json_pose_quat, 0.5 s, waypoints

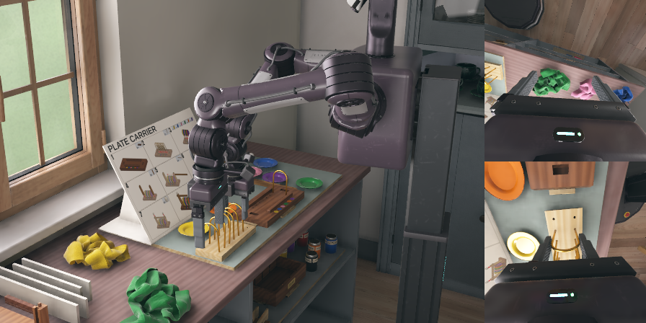R 441 18 89, -2 -6 -100, -99 16 1, 53. L 332 507 285, 0 0 -100, 0 100 0, 110. Base. Camera -159 1765 973, 29 -88 -36, -95 -32 0
{"right": {"position": [0.441, 0.018, 0.089], "rotation": [0.026, 0.647, -0.762, 0.019], "gripper": 0.053}, "left": {"position": [0.332, 0.507, 0.285], "rotation": [0.001, 0.001, -1.000, 0.002], "gripper": 0.110}, "base": [0.000, 0.000, 0.000]}

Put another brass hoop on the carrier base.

{"right": {"position": [0.440, 0.012, 0.119], "rotation": [0.025, 0.647, -0.762, 0.019], "gripper": 0.044}, "left": {"position": [0.331, 0.506, 0.286], "rotation": [0.000, 0.001, -1.000, 0.000]}}
